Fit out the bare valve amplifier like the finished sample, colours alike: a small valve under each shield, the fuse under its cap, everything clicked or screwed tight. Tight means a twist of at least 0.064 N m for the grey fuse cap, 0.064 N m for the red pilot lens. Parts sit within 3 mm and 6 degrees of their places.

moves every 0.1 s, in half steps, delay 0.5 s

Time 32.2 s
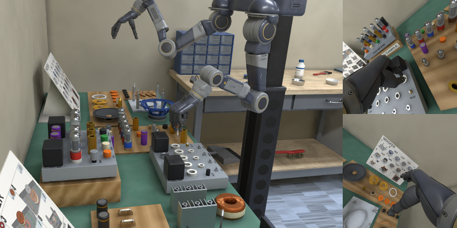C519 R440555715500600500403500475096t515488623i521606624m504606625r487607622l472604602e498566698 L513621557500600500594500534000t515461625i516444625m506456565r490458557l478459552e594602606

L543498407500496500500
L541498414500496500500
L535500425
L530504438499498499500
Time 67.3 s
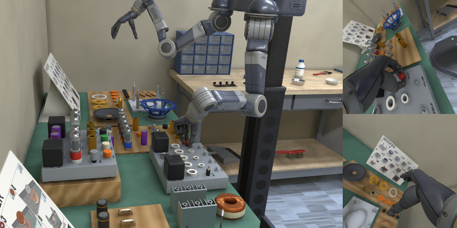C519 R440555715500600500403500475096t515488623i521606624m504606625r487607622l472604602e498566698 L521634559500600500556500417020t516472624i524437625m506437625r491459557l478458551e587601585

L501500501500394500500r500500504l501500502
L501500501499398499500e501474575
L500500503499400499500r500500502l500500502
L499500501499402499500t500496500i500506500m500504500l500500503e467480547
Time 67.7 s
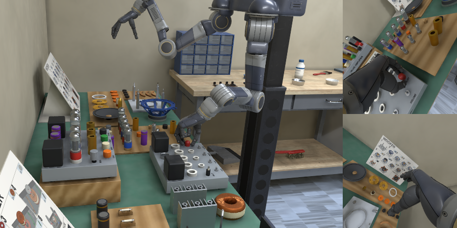C519 R440555715500600500403500475096t515488623i521606624m504606625r487607622l472604602e498566698 L522634559500600500599500486025t515473624i524434626m506433625r490460560l478460553e592602611

L499502501499402499500
L499500499497410500500t500496500i500506500m500504500
L500498497497446500500t500496500i500501499m500505500
L503498497
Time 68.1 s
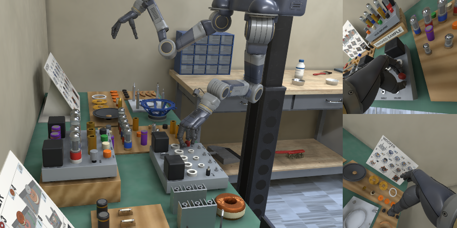C519 R440555716500600500403500475096t515488623i521606624m504606625r487607622l472604602e498566698 L522634559500600501578499562026t515474624i524433626m506433625r490460565l479460557e593597631

Lt500501500i500501500m499500500
Lt500494498i499504500m500502499r500500499l501500499
Lt501487496i499508498m500505497r500500497l501500497
Lt501485495m500506497
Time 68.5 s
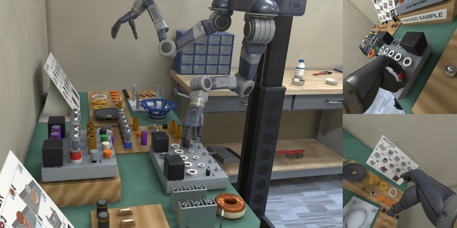C519 R440556716500600500403500475096t515488623i521606624m504606625r487607622l472604602e498566698 L522635559500600501517499599018t515470624i524438626m506437625r490460566l478461560e584593639

Lt501489497i499506498m500504498r500500497l501500497
L501500499t501489497r500500497l500500498
Ll500500498
Lr500500497l500500498
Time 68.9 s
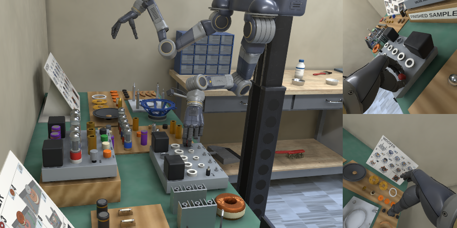C519 R440555716500600500403500475096t515488623i521606624m504606625r487607622l472604602e498566698 L522634559500600500510500600016t515470624i524439625m506438625r490460566l479460560e582593639

hold
Lr500499497l500499498
L503502500500526500500t502487496i499506498m499505498r500499497l500499498e518502499
L503502500500568500500l500499498
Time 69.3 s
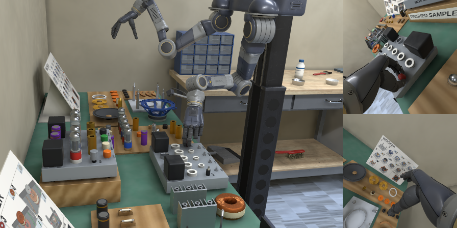C519 R440555716500600500403500475096t515488623i521606624m504606625r487607622l472604602e498566698 L522634559500600500510500600014t515469624i524440625m507440624r490460561l479460555e582593639

L503502500501592501500t502486496i499507498r500499498l500499498
L503502500501598501500t501485495i498509497m500506498e543518461
L503502500500600500500t501482494i498510496m500508497r500499499
L501502499500602500500i498511496r500498499
L501500499500604500500
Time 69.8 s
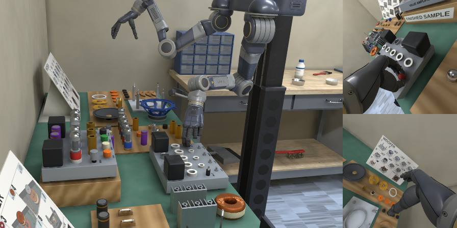C519 R440556716500600500403500475096t515488623i521606624m504606625r487607622l472604602e498566698 L522635559501600500525500597013t515468624i524440625m506440624r490459558l478459553e584593639

L501500499501608501500i498510497
L500500500501610501500
L501500501500610500500
L503500500501610499500
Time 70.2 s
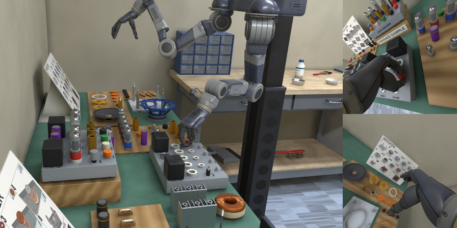C519 R440555716500600500403500475096t515488623i521606624m504606625r487607622l472604602e498566698 L522635559500600500584500554012t516467624i524440625m506440624r490458556l478458551e594597631

L503500500501610499500e479492373
L503500500501610499500t500487496i499507497m500504498
L503500500501610499500t499496499i500502500m500501500
L503500500501588499500t499501500i500499500m500499500
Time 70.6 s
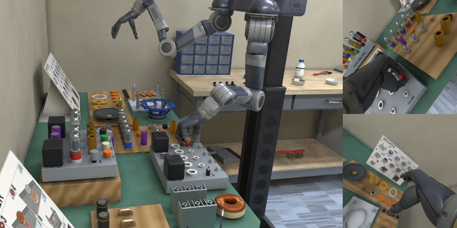C519 R440555715500600500403500475096t515488623i521606624m504606625r487607622l472604602e498566698 L522635559500600499597500476012t516468624i524441625m506441624r490457556l478458551e592602611

L504500502500510497500t499502500i500498500m500497500
L504502502499434499500t499503500i499497500m500496500
L507500502500400500500t500504500i499497500m500495500
L507500502500394500500m500497500
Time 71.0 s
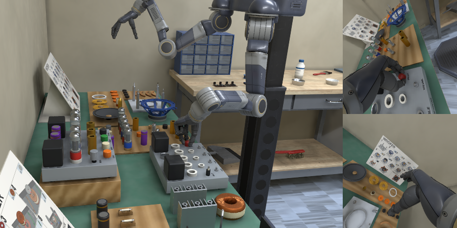C519 R440555715500600500403500475096t515488623i521606624m504606625r487607622l472604602e498566698 L521634559499600500547500412013t517468624i524440625m506441624r490457556l478458551e587601585

L503500500499396499500t500501500i500497500m500498500r500501502l500501501
L500500500500396497500t499500500m500498501r500502506l501502505
L501500501500396500500t499500500i500498500r500501504l500501504
L501500501500398500500r500503504l500501503e516482610
